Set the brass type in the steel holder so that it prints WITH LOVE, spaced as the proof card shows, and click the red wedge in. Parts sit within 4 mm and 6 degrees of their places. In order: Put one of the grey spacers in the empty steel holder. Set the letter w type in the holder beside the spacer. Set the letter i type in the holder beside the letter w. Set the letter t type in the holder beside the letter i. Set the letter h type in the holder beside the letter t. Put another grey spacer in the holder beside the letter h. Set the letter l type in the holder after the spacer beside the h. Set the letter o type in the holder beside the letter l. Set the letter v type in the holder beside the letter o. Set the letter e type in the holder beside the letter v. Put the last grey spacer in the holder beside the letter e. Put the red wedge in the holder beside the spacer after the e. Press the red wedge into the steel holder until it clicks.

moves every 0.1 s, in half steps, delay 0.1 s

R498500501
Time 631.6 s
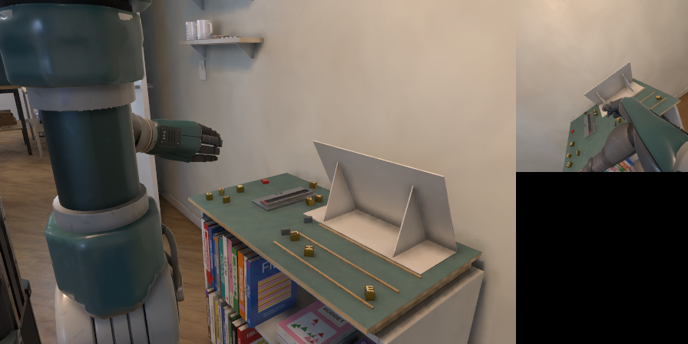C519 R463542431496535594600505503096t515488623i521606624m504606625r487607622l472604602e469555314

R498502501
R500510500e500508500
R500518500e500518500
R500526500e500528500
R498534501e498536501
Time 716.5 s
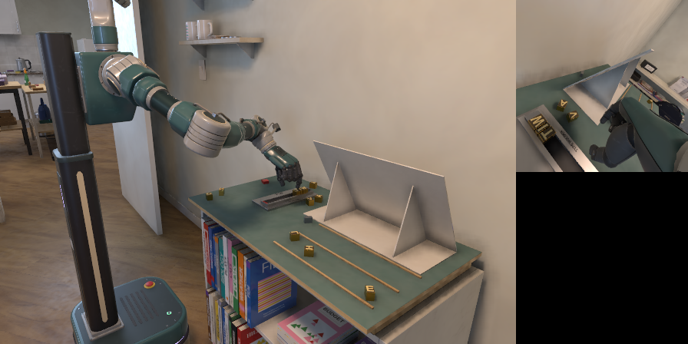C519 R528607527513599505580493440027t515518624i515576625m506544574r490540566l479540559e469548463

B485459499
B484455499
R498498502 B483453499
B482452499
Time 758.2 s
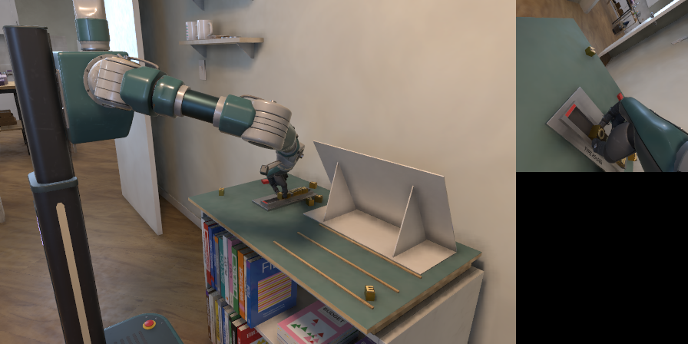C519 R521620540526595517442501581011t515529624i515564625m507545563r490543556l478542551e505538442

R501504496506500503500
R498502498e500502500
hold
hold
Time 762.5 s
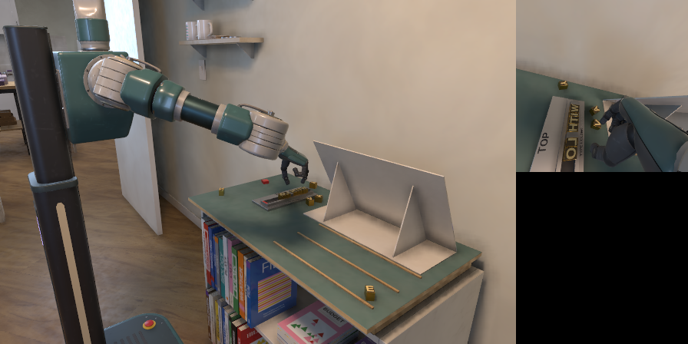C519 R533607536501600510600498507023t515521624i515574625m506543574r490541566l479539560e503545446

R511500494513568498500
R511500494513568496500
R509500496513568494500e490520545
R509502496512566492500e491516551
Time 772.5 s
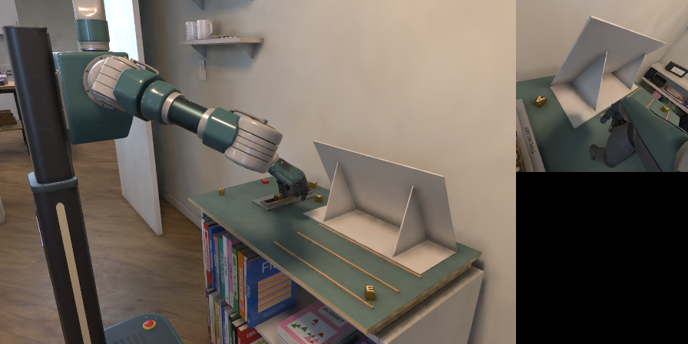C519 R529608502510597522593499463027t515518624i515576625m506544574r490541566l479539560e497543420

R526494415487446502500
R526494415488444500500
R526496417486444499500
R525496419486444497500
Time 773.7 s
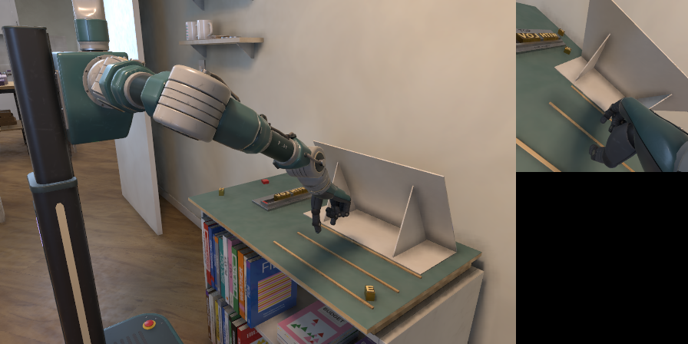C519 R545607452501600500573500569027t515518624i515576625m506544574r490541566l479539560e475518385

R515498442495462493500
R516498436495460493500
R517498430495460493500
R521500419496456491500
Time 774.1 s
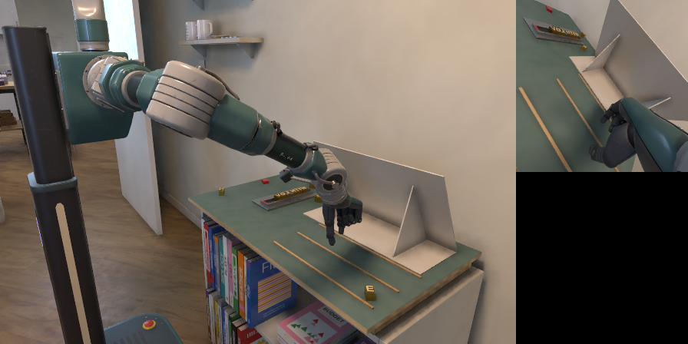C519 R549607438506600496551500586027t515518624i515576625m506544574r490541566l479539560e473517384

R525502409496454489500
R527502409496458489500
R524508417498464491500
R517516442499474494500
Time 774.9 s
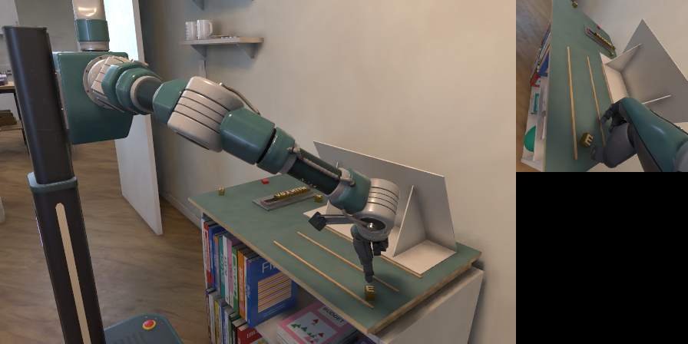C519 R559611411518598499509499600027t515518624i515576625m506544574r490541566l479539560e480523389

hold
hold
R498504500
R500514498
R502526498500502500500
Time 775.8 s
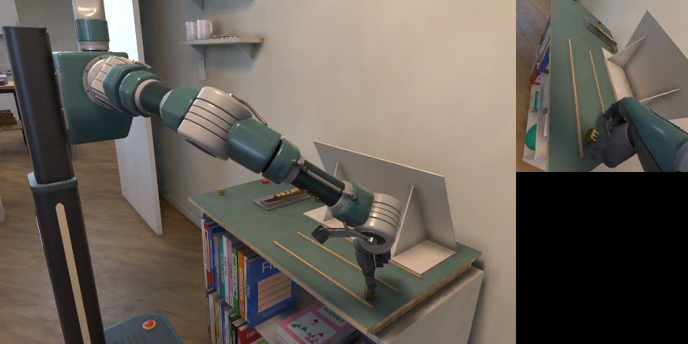C519 R560619410517598498511500599027t515518624i515576625m506544574r490541566l479539560e483528393

R500518500
hold
hold
hold
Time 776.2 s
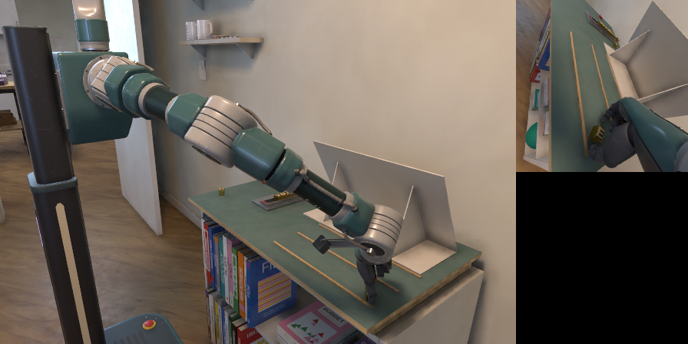C519 R561624410517598497512501599027t515518624i515576625m506544574r490541566l479539560e485531396

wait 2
Rt500505500i500496500
hold
Ri500496500
Rt500503500i500496500
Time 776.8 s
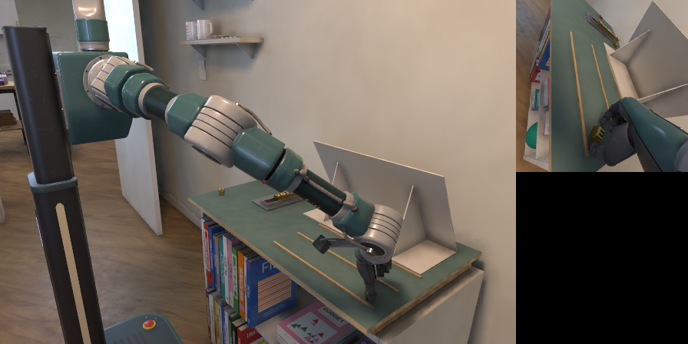C519 R561623410517598497512501599021t515522624i515573625m506543574r490541566l479539560e485531396

Rt500503500
Rt500503500i500497500
Rt500504500i500497500
Ri500497500
Rt499504500i499497500
Rt499504500i499497500
Rt500504500i500496500
Rt500499500i500498500
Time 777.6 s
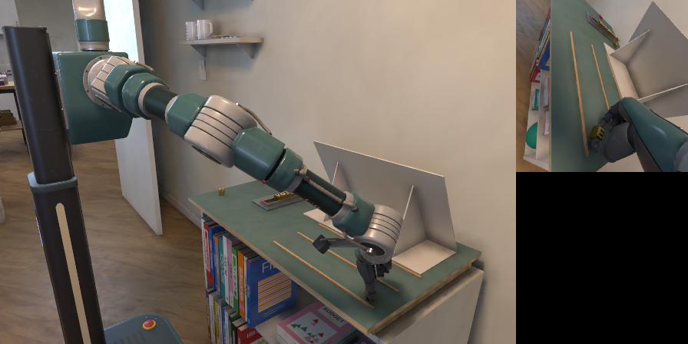C519 R561623410517598497512501599012t515529624i515567625m506543574r490541566l479539560e485531396

Rt501503499i501496499
Rt501508498i501492498m500500497r500500498l500500498
Rt501512497i501490497r500500497
Rm500500497l501500497
R496488501t501511497i502490497m500500497r500500497
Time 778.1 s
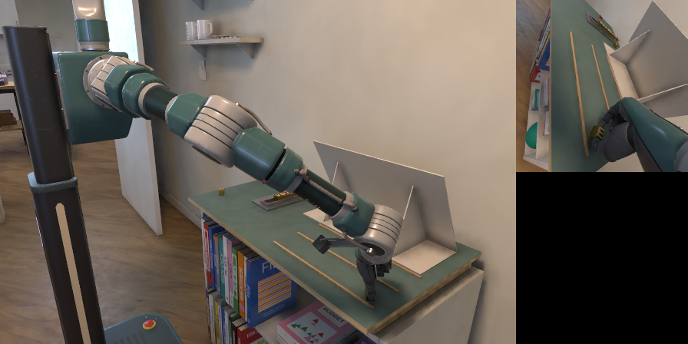C519 R561623410517598497512501599010t515529624i515565625m506544572r490541564l479539558e485531396

R496472501m500500497r500500497l501501498
R491456517500506500500m500500497l500500498
R481448547500516500500m500500497r500500497l500500498
R470454576500526500500
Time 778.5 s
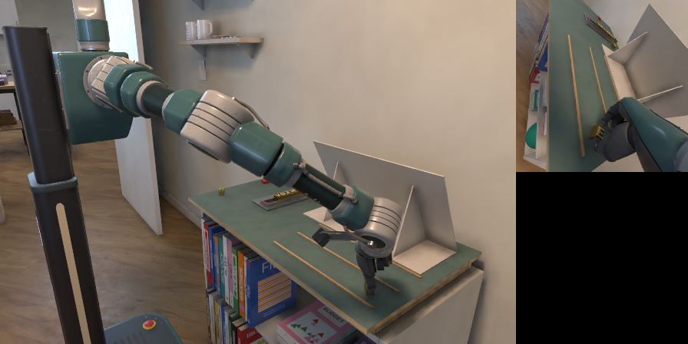C519 R560619411517598497514501599010t515530624i516565625m506544568r490541561l479540555e482528393

R462466593500536500500m500500497r500501497l500501498
R463480591502538498500
R470488574502534498500
R475492558502530500500m500501498r500501498l500501498
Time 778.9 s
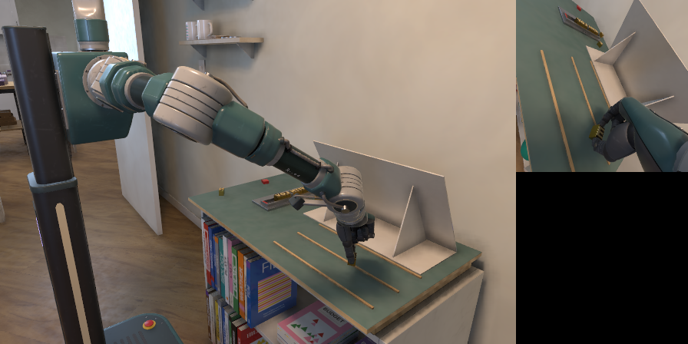C519 R554612428516598493536501593010t515530624i516565625m506544565r490541558l479540553e475519385

R478492555502528500500
R478492551500526500500
R479494547500526500500
R481494547502526500500
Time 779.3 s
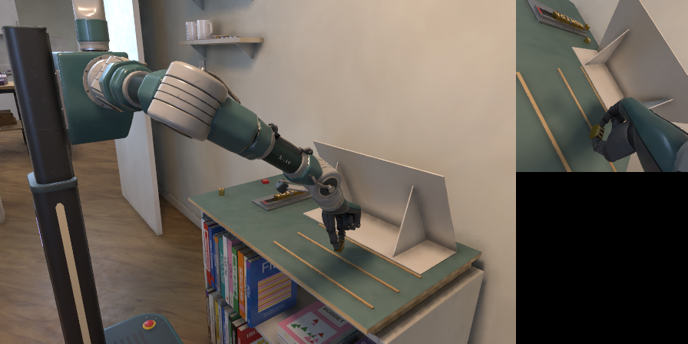C519 R549611440514598490555501584010t515530624i516565625m506545563r490542556l478541551e474517384

R479496547500526500500
R478496551500530500500
R477496559500536500500
R474494564500542498500
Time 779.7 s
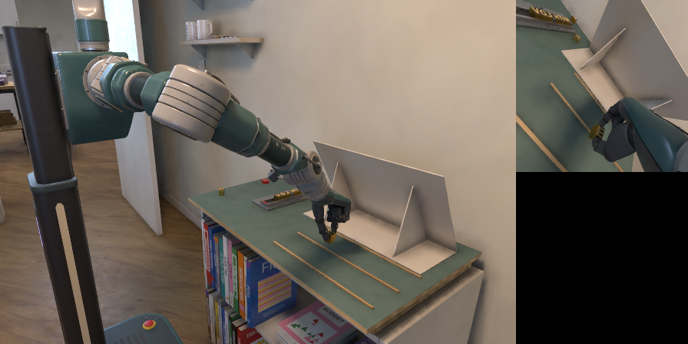C519 R545610450512599487570501571010t515530624i516565625m506545563r490542556l478541551e475519386

R472494574500548498500
R469494582500554498500
R468494586502556500500
R468496586502556500500
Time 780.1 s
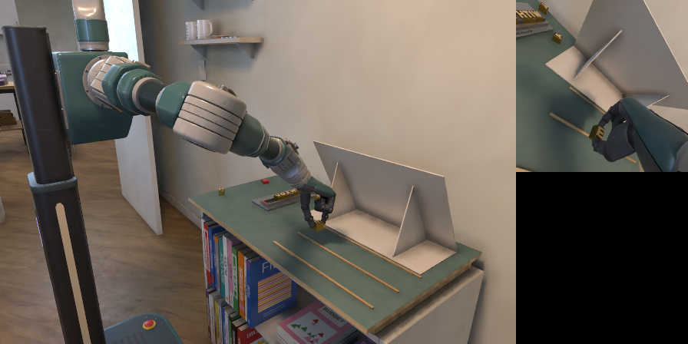C519 R540609465507598484590500543010t515530624i516565625m506545563r490542556l478541551e482526392

R468496586500556500500
R466496585500558500500
R466498585500558502500
R464500585500556502500e539552619
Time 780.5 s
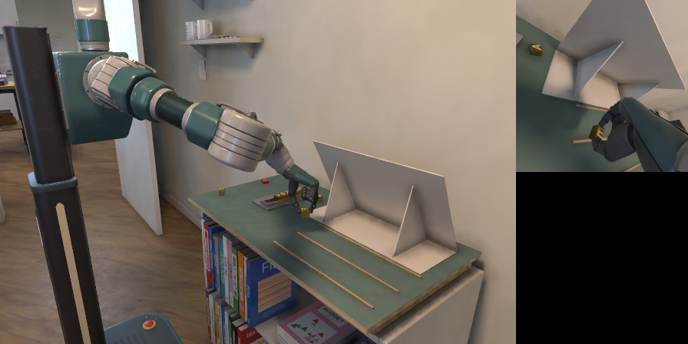C519 R533608483501599484600500503010t515530624i516565625m506545563r490542556l478541551e493540410

R464498587498556502500e532544624
R465496589498554502500e521544628
R463498591500552502500e509542628
R460500592500552502500e511508628
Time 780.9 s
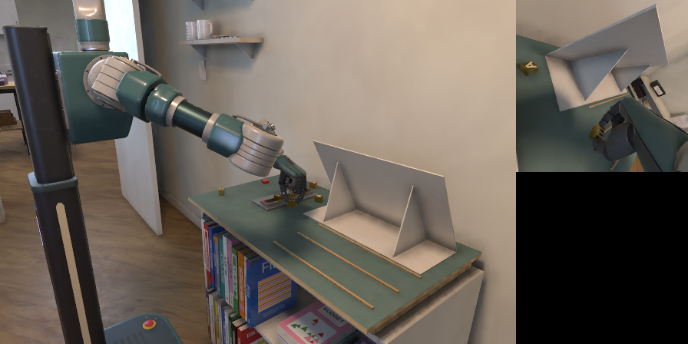C519 R526608502493599484593500463010t515530624i516565625m506545563r490542556l478541551e500551436

R460502596500550500500e518466634
R461500599500548500500e512452632
R464504593500542500500t502511497r499501500e496466621
R466508583500534500500e483484605
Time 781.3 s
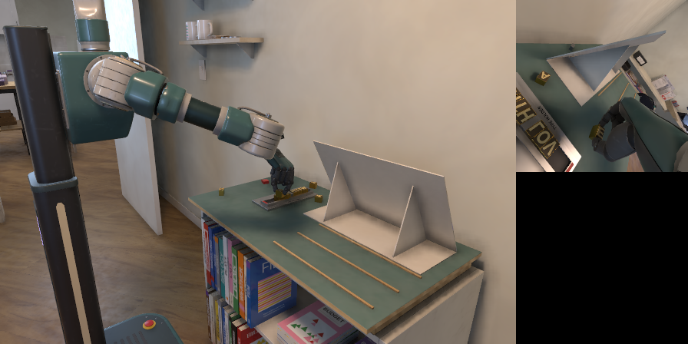C519 R518609522488598488573500432010t515530624i516565625m506545563r490542556l478541551e502547464

R475516556502524500500e483492572
R487524526502514500500e489496539
R495518505e497494516
R498506502
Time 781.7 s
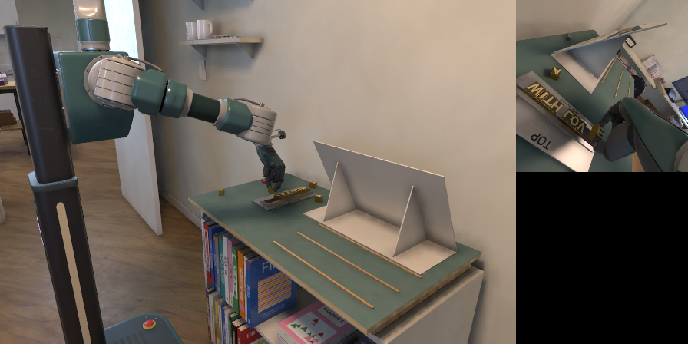C519 R513612535486598490558500419010t516530624i516565625m506545563r489543556l478541551e499545480

R498498502500500500500
hold
hold
R500504498509500506500e506494487
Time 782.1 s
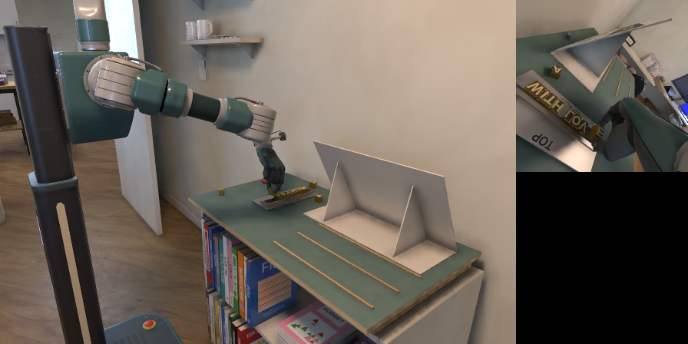C519 R513613535486598490558500418010t516530624i516565625m506545563r489543556l478541551e499544481

R503510494516498511500e513490472
R503518494513498508500e510492481
R499524496507500503500
R498520500
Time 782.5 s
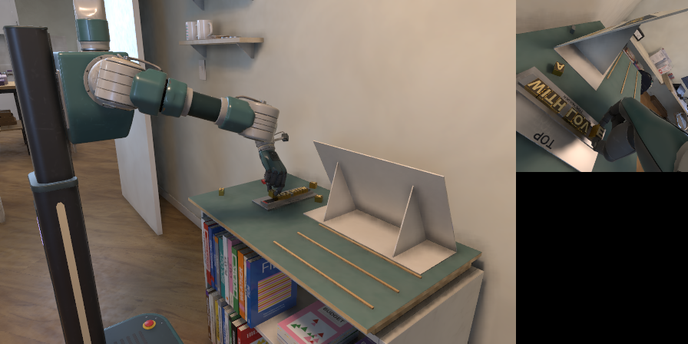C519 R513616534480598497558510419010t516530624i516565625m506545563r489543556l478541551e501543477

R500512498500500500500
R502506500494500497500
R502504502491500494500
R501504506489500492500
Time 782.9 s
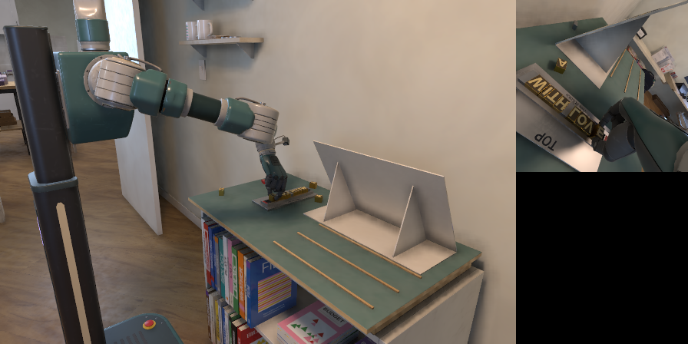C519 R514619534481598498558509419010t516530624i516565625m506545563r489543556l478541551e500544477

R501504508487500492500
R499504506491500494500
R495504503495500495500
R496502501
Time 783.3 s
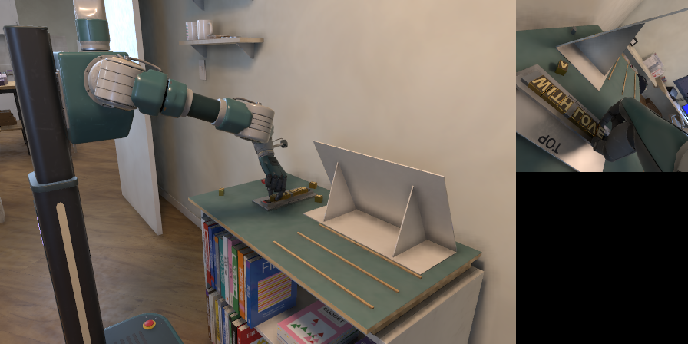C519 R514620535485598490558500419010t516530624i516565625m506545563r489543556l478541551e498545483

hold
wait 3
Rt500505499i500495499
Rt500499500i500499500
Ri500501500
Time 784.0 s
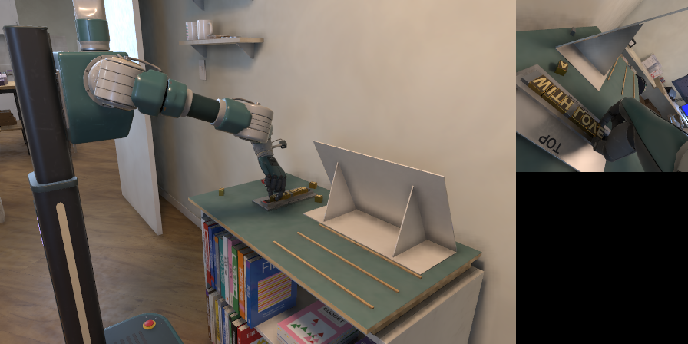C519 R514621535487599489558499419010t516530624i516566625m506545563r489543556l478541551e498545484

Rt500499500i500502500
Rt500498500i500503500
Rt500497500i500503500
Rt500494500i500506500m500499504r500499502l500500502
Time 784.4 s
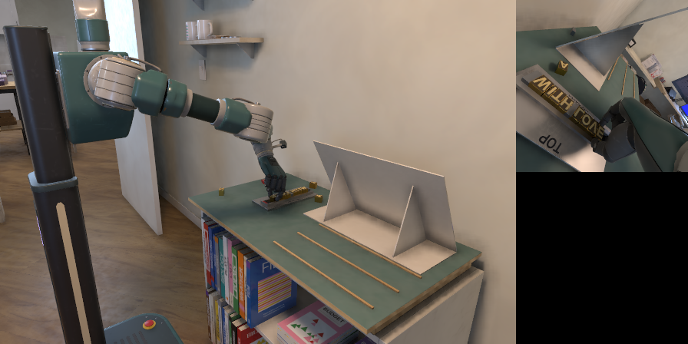C519 R514621536487599489558499419013t516528624i516568625m506545563r489543556l478541551e498545484

Ri500507500m500498507r500498506l500499503
Rt499496500m500499508r500500505l501498506
Ri499500500m500500506r500500503
Rm500501504r500500502l500500503
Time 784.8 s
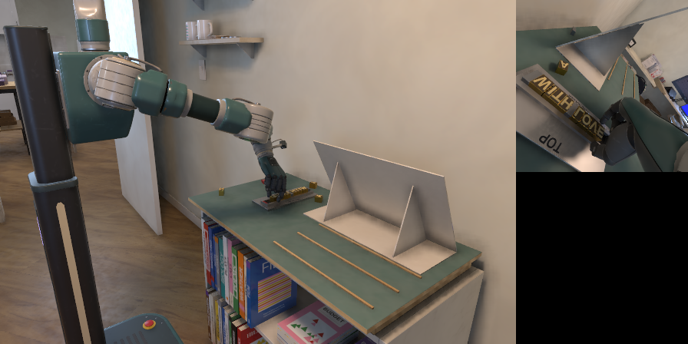C519 R514621535487598489558499419022t516522624i516575625m506543569r490541561l478540555e498545484

Rr500500502l500500502
Rm500500502r500500502
R498496500r500500502
R498488500l501500501
R498472500
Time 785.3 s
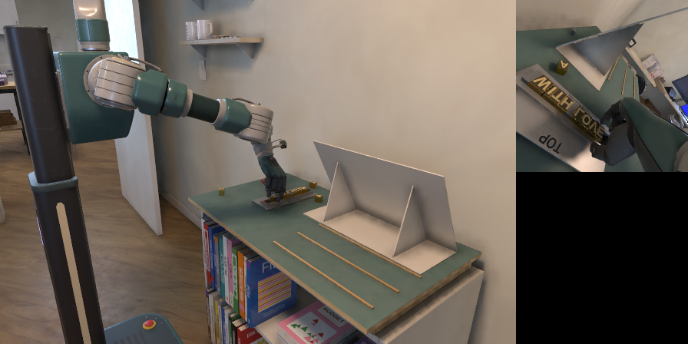C519 R514621535487598489558499419022t515521624i515573625m506543574r490541564l478539558e498545484

R498456491504494499500r500499501e520466479
R495442473507482493500e533448451
R493446450510470488500e539446424
R492464431515460484500r500500501
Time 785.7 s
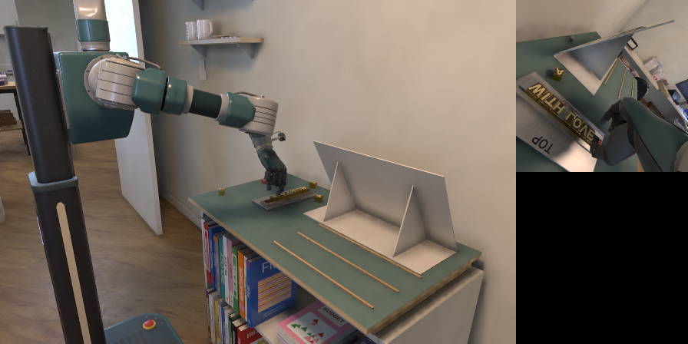C519 R514612533489599491563500422022t515521624i515573625m506543574r490541565l479539559e502539478

R492482421519454483500
R491488419521450484500
R488492421523450486500
R491494419525450488500
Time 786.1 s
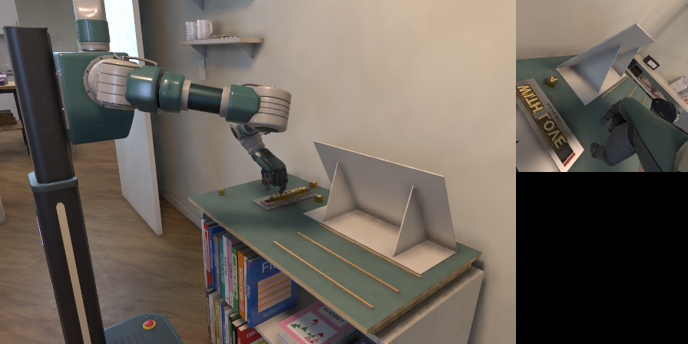C519 R514607517503600504585500447022t515521624i515573625m506543574r490540566l479540559e507531453

R492494421524452490500
R493494428524456492500
R493496442519466495500
R496498458515476497500
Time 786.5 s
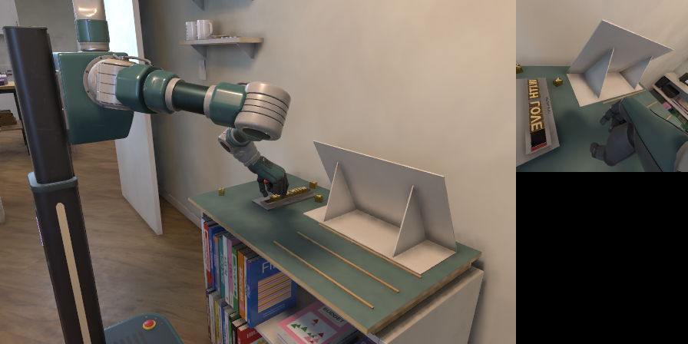C519 R513606501505597523598500479022t515521624i515573625m506543574r490540566l479540559e501527420

R498498477509484498500
R498500491
hold
hold
